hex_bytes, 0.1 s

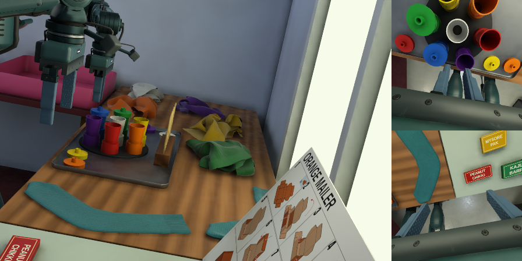R -200 259 908, 0 100 0, -4 0 -100, 110. L -216 365 1480, 0 100 0, -2 0 -100, 26. Base. Camera 1292, 5 27 96, 98 -18 0

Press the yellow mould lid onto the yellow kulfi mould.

8008008008008008000007EA8F4866800800800C49800800800
